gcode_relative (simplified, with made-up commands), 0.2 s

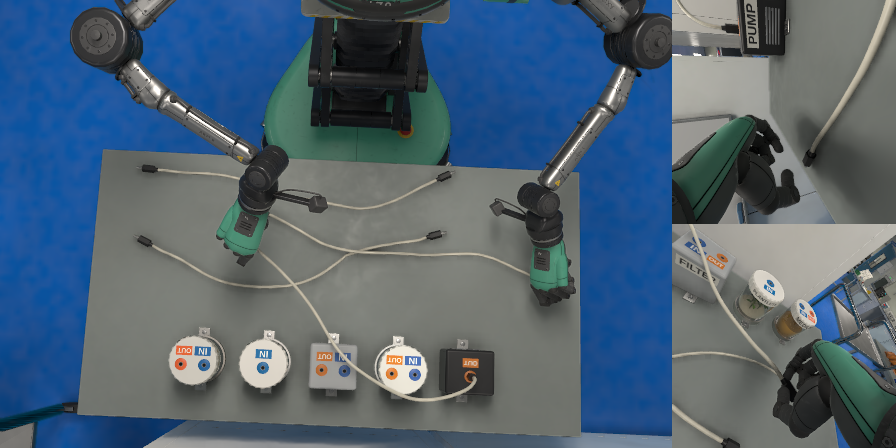R 507 -215 130, -4 -11 -99, 94 -33 0, 1, tips 17 36 106, 18 59 108, 7 45 62, -10 43 56, -23 42 51. L 553 402 44, 23 69 -68, -95 31 0, 14, tips 17 -26 106, 17 -67 108, 6 -43 74, -10 -40 66, -22 -39 60. Base. Camera 676 -68 1474, -15 1 -99, -5 100 2

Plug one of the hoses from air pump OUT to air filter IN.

T1 G91 G1 X-2.8 Y-5.7 Z-43.5 A-2.6 B1.0 C-0.3 S0.0
T2 G91 G1 X0.0 Y0.0 Z0.0 A0.0 B0.0 C0.0 S14.3
